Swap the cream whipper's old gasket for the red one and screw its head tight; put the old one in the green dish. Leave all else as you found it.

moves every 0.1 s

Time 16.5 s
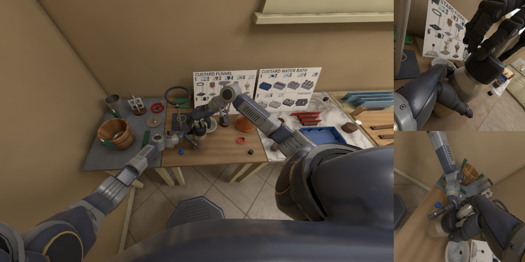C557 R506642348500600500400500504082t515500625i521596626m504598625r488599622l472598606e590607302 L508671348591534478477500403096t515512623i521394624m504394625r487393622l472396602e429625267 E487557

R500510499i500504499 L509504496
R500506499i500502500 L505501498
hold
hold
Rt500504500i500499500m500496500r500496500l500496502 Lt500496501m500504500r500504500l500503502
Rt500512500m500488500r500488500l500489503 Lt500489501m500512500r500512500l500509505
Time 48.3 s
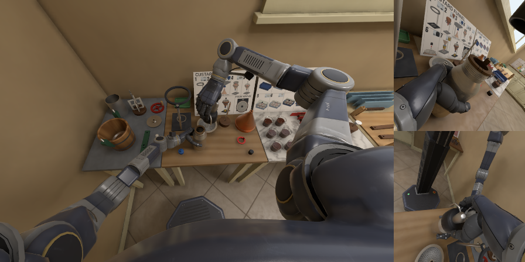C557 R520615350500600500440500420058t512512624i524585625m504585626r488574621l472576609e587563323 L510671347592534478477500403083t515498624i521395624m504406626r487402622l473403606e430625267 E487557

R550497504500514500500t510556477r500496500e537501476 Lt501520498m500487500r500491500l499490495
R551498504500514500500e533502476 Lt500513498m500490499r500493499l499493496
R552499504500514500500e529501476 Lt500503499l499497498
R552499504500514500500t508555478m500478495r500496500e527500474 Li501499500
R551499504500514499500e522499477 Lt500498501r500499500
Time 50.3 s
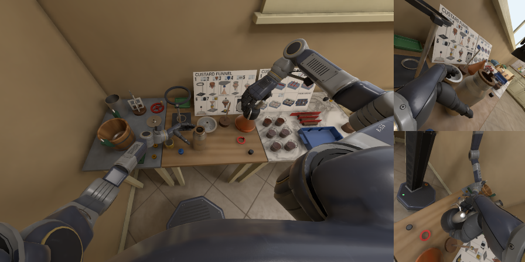C557 R566614355500600500412500453058t516512625i520585625m503583626r487573621l472576609e613563299 L492662351592534479477500403096t515512623i521394624m504394625r487393621l472397603e422624265 E487557

L480461503e477490498
L484463502e481491499
L489472500e487492500
L494485499
hold
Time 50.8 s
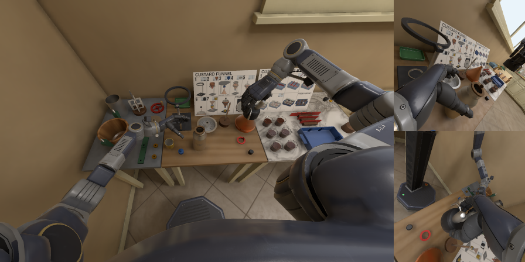C557 R566614355500600500412500453058t516512625i520585625m503583626r487573621l472576609e613563299 L486648352591534478477500403096t515512623i521394624m504394625r487393621l472397603e413620264 E487557

hold
Rt502555479
hold
Li499500500m500507500r500502501
L499499499i498500500m500533495r500522501l500507503
Li496500500m501555473r501554486l503534505
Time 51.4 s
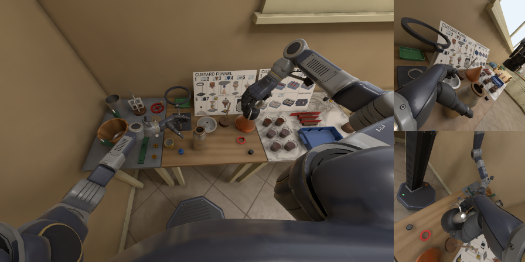C557 R566615355500600500412500453058t514512625i520585625m503584626r487573621l472576609e613563299 L486648352591534478477500403096t515512623i520394624m504406625r487400623l472399604e413620264 E487557

Li496500500m502550457r502560460l507559485
Li497500500m501527461r502540448l506553457
Li498500500m501508480r502513461l505525456
Lm501502493r501501483l501503472
Lm501500494l500500493
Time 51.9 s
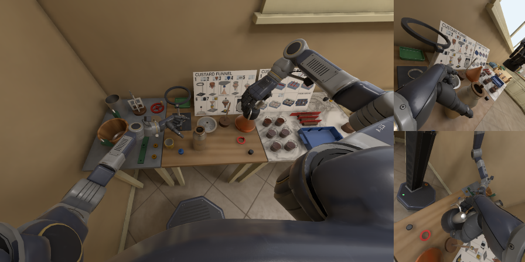C557 R566615355500600500412500453058t514512624i520585625m503584626r487573621l472576609e613563299 L486648352591534478477500403072t515512623i516394624m506457579r490460568l479462564e413620264 E487557

L500499498501500500500t500496501i500504501m500500495r500500498l500499496
L500495499503502502500t500488502i500512502m500500497
Rt505554479i500464492m502478494r500497500 L501491499506504505500t500488501i500511501
Rt505553480 L502488498510506507500t500488500i500513500
L503485498512508509500t499490500i499512500
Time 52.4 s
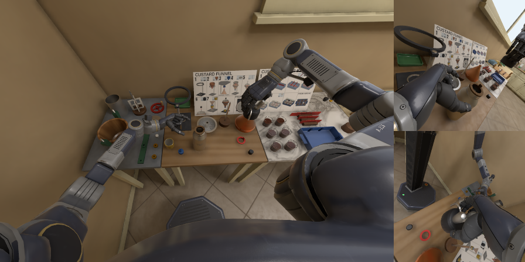C557 R566615355500600500412500453058t514512624i522585625m504584626r487573622l472576609e613563299 L487645352588542477471507404052t516499625i516408625m506456574r490460566l478461560e411618265 E487557

Rr500498500 L503483498513508510500t499489500i499513500
Ri498465492r500499500 L504484497513508509500t500488500i500513500
L503484497513508509500t500490500i500512500
L504484498513509509500t500491500i500512500e493486512
L504485498513509510500t500491500i500511500
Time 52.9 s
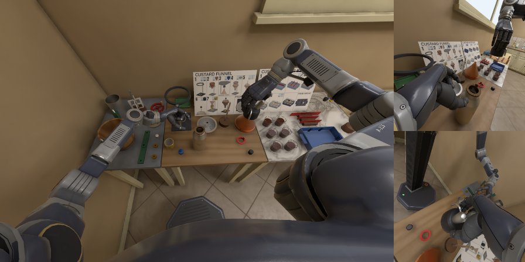C557 R566615355500600500412500453058t514512624i522585625m504584626r487573622l472576609e613563299 L489637352574563477454523415026t515483625i515428626m506457574r490460566l478461560e408612271 E487557

L504486497513508510500t500491500i500506500
L505487496512508509500t500496500i500502500
L507488496512508509500t501487497i502515496m500500499r500499499l501500498
L508490497513508509500t500497500i500502500m500500501r500499500l501500500
Rt506554480 L508491497513509509500t501488497i502511497m500500499r500500499l500500499
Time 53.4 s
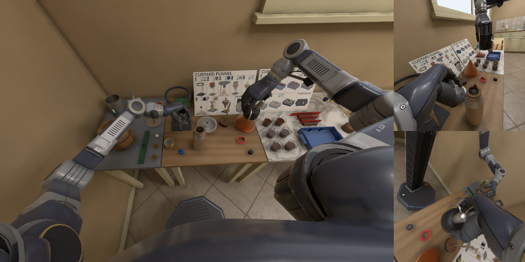C557 R566615355500600500412500453058t514512624i522585625m504584626r487573622l472576609e613563299 L492632351557581485436532430005t515469623i516442624m506457574r490460565l479461559e406606276 E487557

L508492496513509509500t502474490i504521490m500500497r500500497l500500498e498488511
L509494495513508509500t500502501i499495501m499500500r500500501l500501500
L510496495513508510500t499510503m500500502
L511497495513508510500m500500502r500500502
L512498495513508509500l500500501
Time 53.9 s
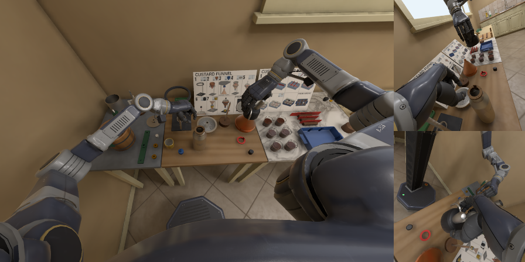C557 R566614355500600500412500453058t514512625i522585625m504584626r487573622l472576609e613563299 L497629350539592498420533451007t515469624i515438625m506456574r490460566l479461559e405600281 E487557

L513499495513508509500
L513501495513508509500
L514502494513508509500e504489511
Rt507553480i498464492 L514502494513508510500
L514502494513509510500
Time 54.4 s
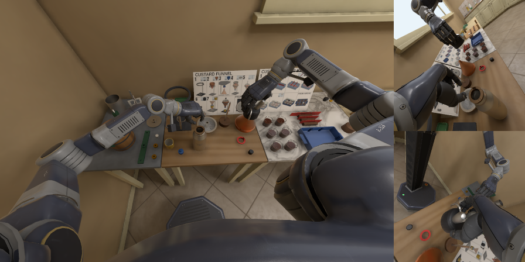C557 R566614355500600500412500453058t515512625i521585625m504584626r487573622l472576609e613563299 L504630349523596517408527472009t515471624i515437625m506456574r490460566l479461560e407595287 E487557

L514503494513508509500
Rt505554479 L513503494512508509500
Rt504555479r500501500 L510502495510507507500
L508501496508505505500
hold
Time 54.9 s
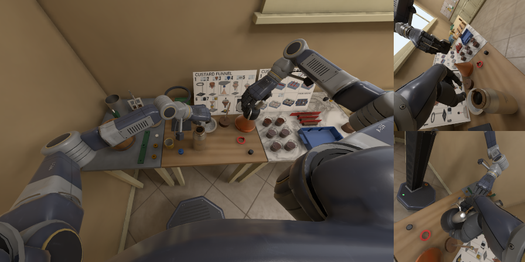C557 R566615355500600500412500453058t516512625i520585625m504584626r487573622l472576609e613563299 L511632347512593535402516490009t515471624i515437625m506456574r490460566l479461560e411591291 E487557

Rr501498500 L500500498501501501500
Rr501497499
hold
Rr500499500
hold
L499502499
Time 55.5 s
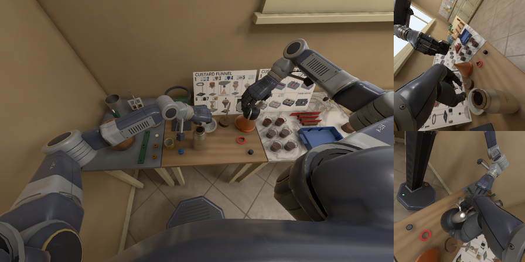C557 R566614355500600500412500453058t516512625i520585625m504584626r487573622l472576609e613563299 L511632347511593535402515491009t515471624i515437625m506456574r490460566l479461560e411591292 E487557

L499508499500499500500
L499515498
Rt503554479r501500500 L500521498e502508497
L500521498e502507497
L499515498
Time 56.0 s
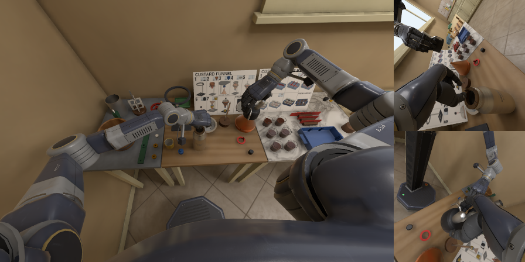C557 R566614355500600500412500453058t516512625i520585625m504584626r488573622l472576609e613563299 L511641347511593535402515490009t515471624i515437625m506456574r490460566l479461560e412595290 E487557

Rr500497500 L499510499
L499507499
L500504498
Rr500502500
hold
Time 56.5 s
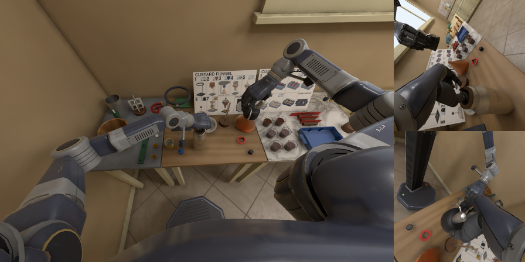C557 R566615355500600500412500453058t515512625i520585625m504584626r487573622l472576609e613563299 L511645347511593535402515490009t515471624i515437625m506456574r490460566l479461560e413597289 E487557

Lt500496500i500503500
Rr500495499 Lt500495500i500504500
Li500504500
Lt500496500i501504500
Ri500464492r501500500 Lt500496500i501504500
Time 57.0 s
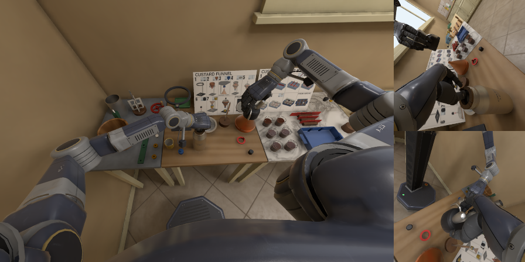C557 R566615355500600500412500453058t515511625i520585625m504584626r487572622l472576609e613563299 L511645347511593535402515491002t515466624i516441625m506457574r490460566l479461560e413597289 E487557

Lt500496500i501504500
Lt500496500i500504500
Rt504554479r500496499 Lt500496500i500504500
Lt500496500i500505500
Lt500498499i500503499
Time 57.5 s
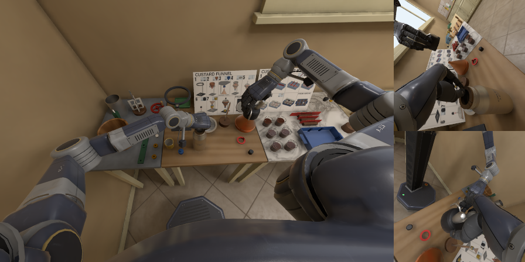C557 R566615355500600500412500453058t514512624i522585625m504584626r488573621l472576609e613563299 L511645347511593535402515491000t515461625i516446626m506457574r490460566l479461560e413597290 E487557

Lt500497498i501504498m500500498r500500498l500499498
Lt500495498i501505498m500500497r500500497l501500497
Lt501493499i501506499m500500497r500500497l501500497
Rt506554480r500497500 Lm500500497r500500497l501499498
hold
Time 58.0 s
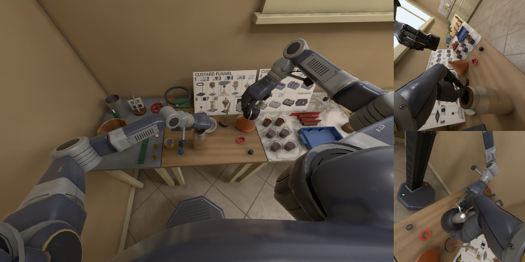C557 R566615355500600500412500453058t514511624i522585625m504584626r487573621l472576609e613563299 L511645347511593535402515491000t515460625i516446626m506456571r490460563l479461557e413597289 E487557

L499499499
Rt506553480r500499500 L499494499i501506498m500500498r500499499l500500499
L499487499
L499480498
L499478498
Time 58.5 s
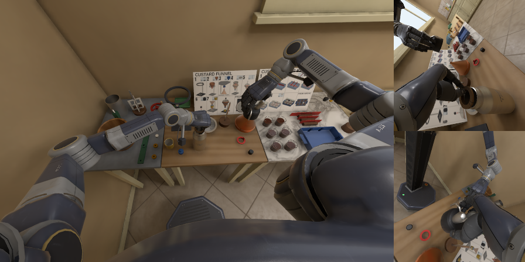C557 R566615355500600500412500453058t514511625i522585625m504584626r487573622l472576609e613563299 L511640347511593535402515490000t515460625i517447626m506456568r490459561l479460555e412595290 E487557

L499485498
hold
hold
hold
L489496499501498499500
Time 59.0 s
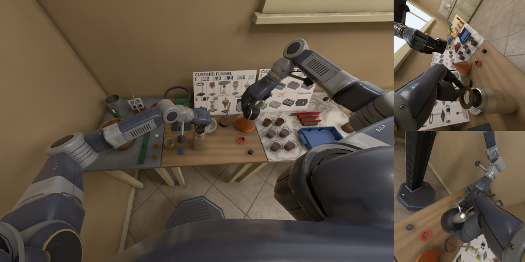C557 R566615355500600500412500453058t514511625i522585625m504584626r487573622l472576609e613563299 L510636347511593535402515490000t515460625i516446626m506456568r490459561l479460555e412593291 E487557

L478492498501497499500e483497490
Rt507553480m500478493 L467488496500497499500e476495485
L459486496500497499500e473496480
L456485496500496499500e473497476
L456485496500496499500e474497474
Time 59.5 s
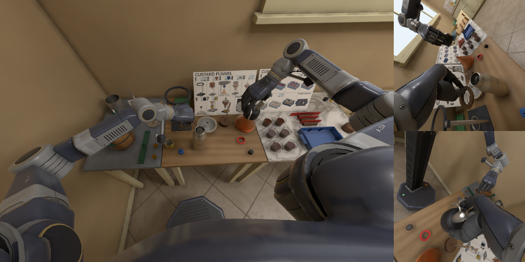C557 R566614355500600500412500453058t517511625i522585625m504583625r487572622l472576609e613563299 L490629346511592537403518483000t515460625i516447626m506456568r490459561l479460555e398592281 E487557

L455486496500496499500e476498472
Rt504554480i498464492r500501500 L452488496500496499500e477499470
L449489496500496499500e479499468
L447491496500496499500e483501467
Rr501498500 L452493496500496499500e487501470
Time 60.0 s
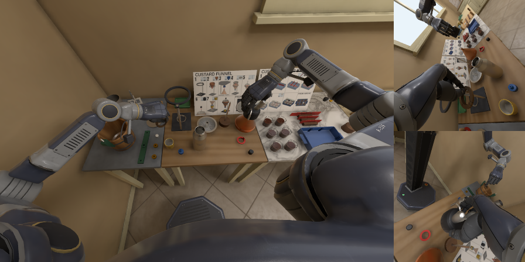C557 R566614355500600500412500453058t517511625i521585625m503583625r487573622l472576609e613563299 L463623345510592538405520476000t515460625i516447626m506456568r490459561l479460555e386592263 E487557

L459495496500496499500
L462497497500496499500
Rt503554479m502479494r500501500 L461498497500495499500
L459497497500495499500e494500479
Rr500499500 L457498496500496500500e495499481
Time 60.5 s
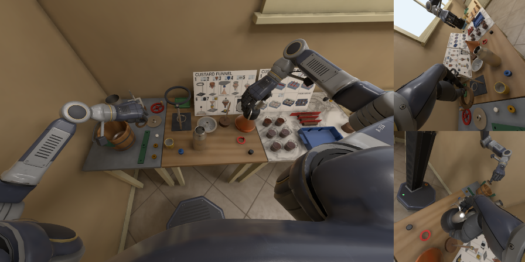C557 R566614355500600500412500453058t516511625i521585625m504583625r488574622l472576609e613563299 L440621344509591540408522468000t515460625i517447626m506456568r490459561l479460555e382593248 E487557

Rt504555479r500496499 L456499496500496500500e497501483
L456499496500496499500e499502484
Ri498463492r500498500 L455499496500496499500e499501486
L455500497500496499500e499500489
L455500497500496499500e498498492
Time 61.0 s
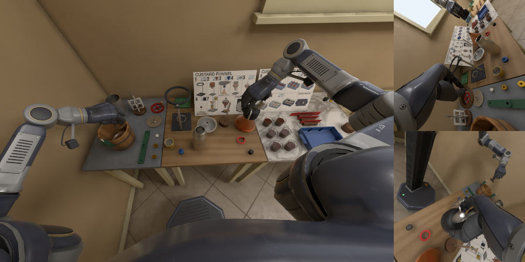C557 R566614355500600500412500453058t516511625i520585626m504583625r487573622l472576609e613563299 L415621342507591540411525461000t515460625i517447626m506456568r490459561l479460555e381594239 E487557

Rt504556478r501500500 L455499496500496499500e498497494
L455500496500496499500e499498496
L455500496500495499500e498496498
Rt504557477i500462491m501478493r500497500 L455499496500496499500e497494502
L456499497501496499500e497494503
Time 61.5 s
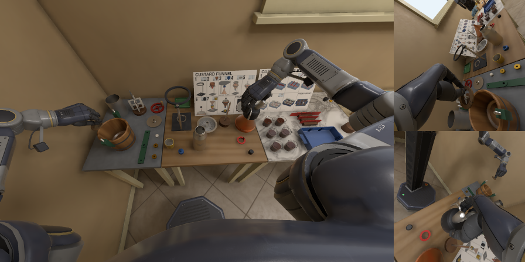C557 R566614355500600500412500453058t516511625i521585626m504583625r488573622l472576609e613563299 L389621341507591541415527454000t515460625i517447626m506456568r490459561l479460555e380592237 E487557

L464499497501496500500
Rr500501500 L474500497500497500500
L487500498
L497499499
Rt505556477r501495499
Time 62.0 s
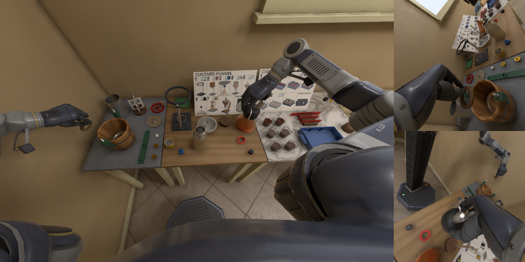C557 R566614355500600500412500453058t514512625i521585626m504584625r487574622l472576609e613563299 L380621340506591542417528452000t515460625i517447626m506456568r490459561l479460555e380591238 E487557

hold
hold
Rr500497500
hold
L501500499
Rr501499500
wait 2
Rt506556477r500497499 B502498498
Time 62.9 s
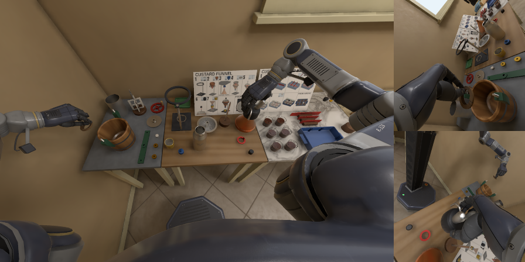C557 R566614355500600500412500453058t514512624i521585626m504584625r488574622l472576609e613563299 L380621340505591542417527451000t515460625i517447626m506456568r490459561l479460555e380591238 E487557

B510493494
B520487487
Rr501496499 B529480481
B537474475
B543469471
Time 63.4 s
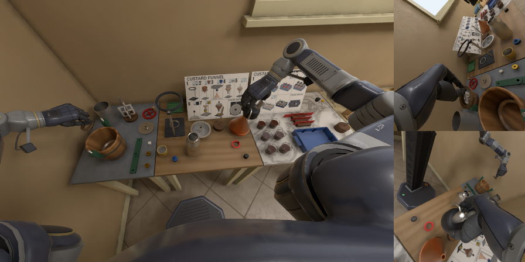C557 R567614356500600500412501453058t515511625i521585626m504584625r488573621l472576609e614563301 L381621341506590542417528452000t515460625i517447626m506456568r490459561l479460555e381591240 E487557

B547466469
B548465468
L500498496 B547466468
B543469470
B538473474
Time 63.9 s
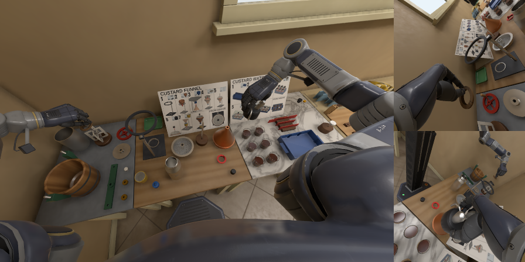C557 R566614354500600500411500453058t515511625i521585626m504584625r488573621l472576609e613563298 L380621340505591542417527451000t515460625i517447626m506456568r490459561l479460555e379591237 E487557

B532477479
B523483485
B513491491
hold
hold
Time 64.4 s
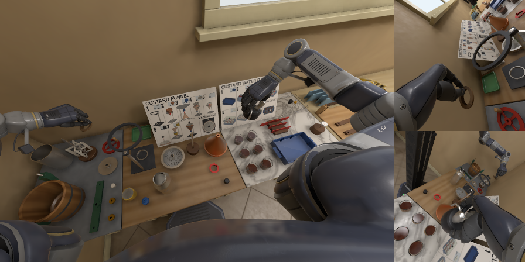C557 R566615354500600500412500453058t515511625i521585626m504584625r488573621l472576609e612563297 L380621339505591542417527451000t515460625i517447626m506456568r490459561l479460555e379591235 E487557

hold
hold
hold
hold
hold
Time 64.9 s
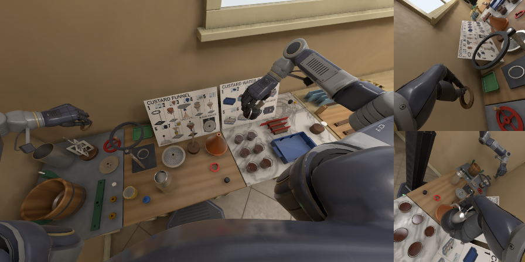C557 R566614355500600500412500453058t515511625i521585626m504584625r488573621l472576609e613563299 L380621340506591542417527451000t515460625i517447626m506456568r490459561l479460555e380591238 E487557

hold
hold
hold
R500500499 L500501499
R500505500e498505502 L501505500e500505502
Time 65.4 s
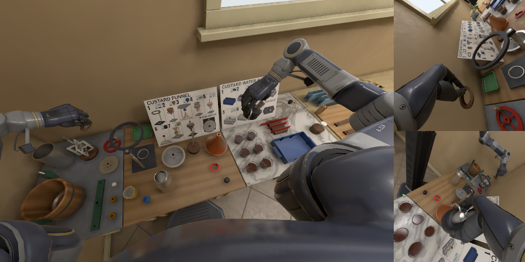C557 R566614355500600500412500453058t515511625i521585626m504584625r488573621l472576609e613563299 L380621340505591542417528451000t515460625i517447626m506456568r490459561l479460555e380591238 E487557

R500512500e499512502 L501511500e500512502
R500517499e499518502 L501517499e500518502
R500521498e499522501 L500522499e501521502
R500523498e499523501 L500524498e501521502
R501521499e499520501 L500521498e501520501
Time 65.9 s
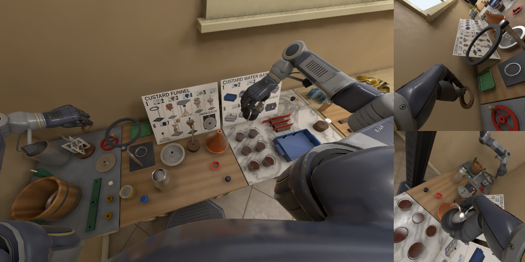C557 R566616355500600500412500453058t515511625i521585626m504584625r488573621l472576609e613564299 L380623340506591542417528451000t515460625i517447626m506456568r490459561l479460555e380592238 E487557

R501517499e499518502 L500517499e500518502
R500516499e499518502 L500517499e499518502
R500519499e499520502 L500519499e500520502
R500519499e499520502 L500520499e500520501
R500519499e499520501 L501520499e500520501
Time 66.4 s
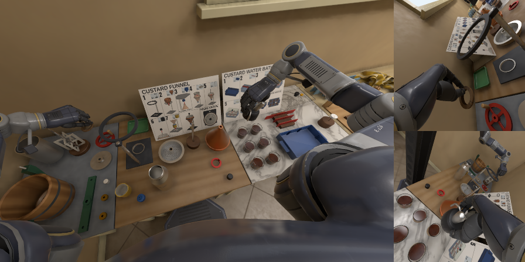C557 R566616355500600500412500453058t515511625i521585626m504584625r488573621l472576609e613564299 L380623340505591542417528451000t515460625i517447626m506456568r490459561l479460555e380592238 E487557

R501518499e499520501 L500519498e500520501
R501518498e499520501 L500518498e500519502
R500517498e499518501 L500517499e500518502
R500515499e499517502 L500515499e499517502
R500510499e499514502 L500511499e498514501
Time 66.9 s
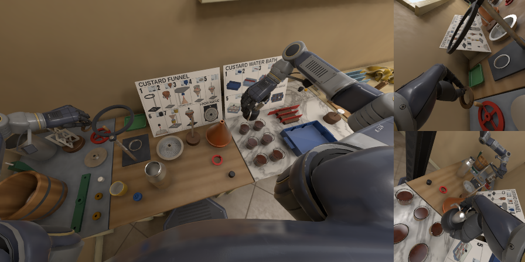C557 R566616355500600500412500453058t515511625i521585626m504584625r488573621l472576609e613564299 L380622340505591542417528451000t515460625i517447626m506456568r490459561l479460555e380592238 E487557

R500504499
hold
Rt506556477r500497500 L501499499
hold
hold
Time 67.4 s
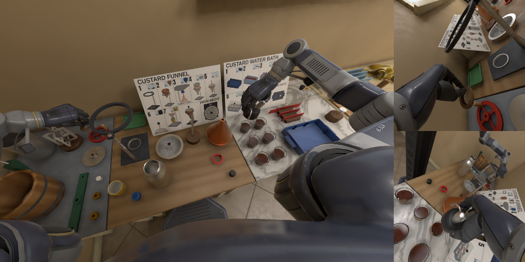C557 R566614355500600500412500453058t515511625i521585626m504583625r487573621l472576609e613563299 L380621340505591542417527451000t515460625i517447626m506456568r490459561l479460555e380591238 E487557

Rr500499500 L506507504500501500500
L512516509501502500500
L517523513502502499500
L522528516502503499500
L524530519502504500500
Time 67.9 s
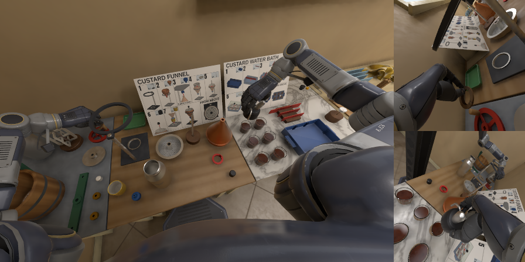C557 R566614355500600500412500453058t516511625i521585626m504583625r487573622l472576609e613563299 L387631346508590543416529455000t515460625i517447626m506456568r490459561l479460555e383596243 E487557

L524529519502503500500e509511519
L522523519502502500500e508507518
L521517519502502500500e508506520
L520511519
L518507519
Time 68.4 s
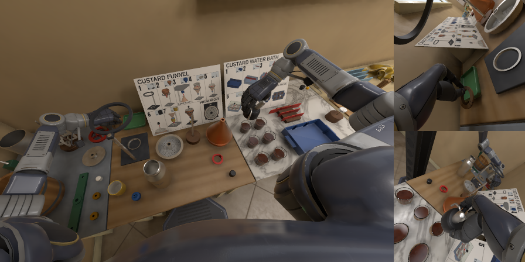C557 R566614355500600500412500453058t516511625i521585626m504583625r487573622l472576609e613563299 L400643358510589545414531460000t515460625i517447626m506456568r490459561l479460555e388601253 E487557

L517505520
L518504520
L518504519
L516504517
L510506511
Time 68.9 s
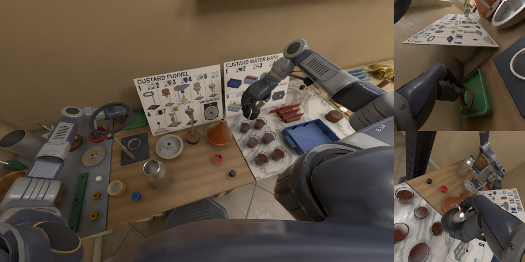C557 R566614355500600500412500453058t516511625i521585626m504583625r487573622l472576609e613563299 L409646369510589545414531460000t515460625i517447626m506456568r490459561l479460555e392601263 E487557

L504509505
L502511501e504501506
L500512499e503501504
L500510498
L500507498t501495499i500504499
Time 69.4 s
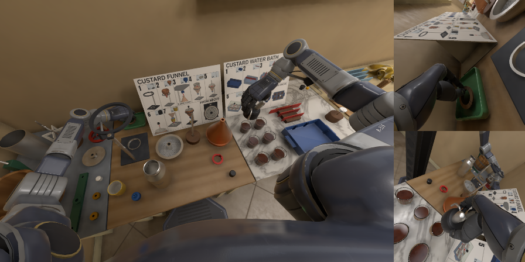C557 R566614355500600500412500453058t516511625i521585626m504583625r487573622l472576609e613563299 L411652371510588545414531460000t515460625i517447626m506456568r490459561l479460555e394602265 E487557

L500503499t500498500i500501500
Lt500501500i500499500
Lt500503500i500499500
Lt500504500i500497500
Lt500504500i499494500
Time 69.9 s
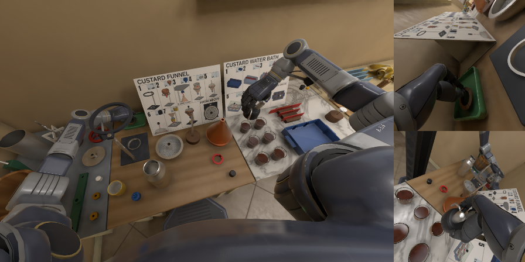C557 R566614355500600500412500453058t516511625i521585626m504583625r487573622l472576609e613563299 L411653371510588546414531460000t515464625i517447626m506456568r490459561l479460555e395603266 E487557

Lt500510499i498486499m500500503r500500502l500500502
Lt500507499i498487499m500500504r500501503l500501502
Lt500504499i499493498m500500505l500501503
Lm500500502r500500502l500500502
Lm500500502r500500502l500500502
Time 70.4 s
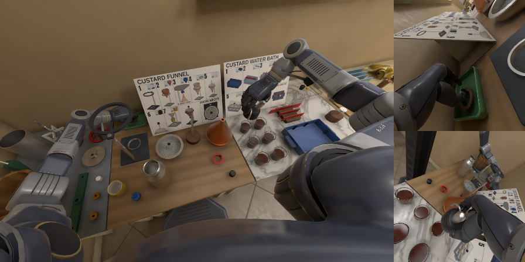C557 R566614355500600500412500453058t516511625i521585626m504583625r487573622l472576609e613563299 L411653371510588546414531460010t515471624i515435625m506457573r490459565l478461559e395603266 E487557

hold
hold
L500494499
L500487498
L498483496
L495482492
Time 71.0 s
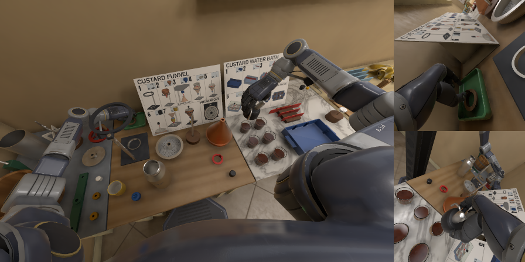C557 R566614355500600500412500453058t516511625i521585626m504583625r487573622l472576609e613563299 L410649370510588546414531460010t515471624i515435625m506457574r491460566l478461559e393601264 E487557

L487486484
L481490477500500499500e490497482
Rt504557477m502478494r501498500 L478493473
L477492472
L477489473499500500500
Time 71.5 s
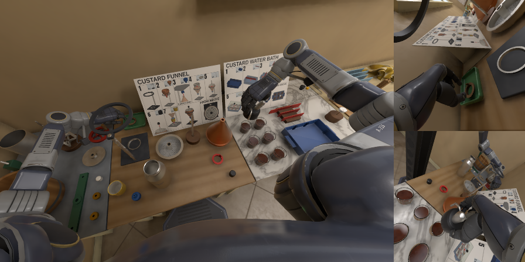C557 R566614355500600500412500453058t515511625i521585626m505584625r488573622l472576609e613563299 L400643359511588546414531460010t515471624i515435625m506457574r491460566l478461559e388601253 E487557

L477483475
Rt505556478i498463491 L476475476498499500500e488487484
L476469477496498500500e486481485
L476465478496498500500e487480488
L477465479497499500500e489481490
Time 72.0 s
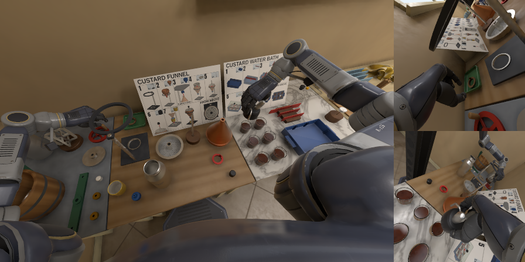C557 R566614355500600500412500453058t514511625i521585626m505584625r488573622l472576609e613563299 L387629346509590542415529456010t515471624i515435625m506457574r491460566l478461559e382594243 E487557

L481470483497499500500e491483493
L487478487498499500500e493486496
L493488493e497492498
Le499497501
hold
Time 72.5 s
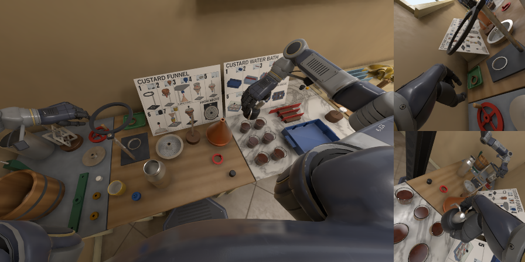C557 R566614355500600500412500453058t514511625i521585626m505584625r488573622l472576609e613563299 L380619340509592539416528454010t515471624i515435625m506457574r491460566l478461559e379588240 E487557

hold
Rt506555478
hold
R500497499 L500498498
R500492499e499493502 L500493499e500494502
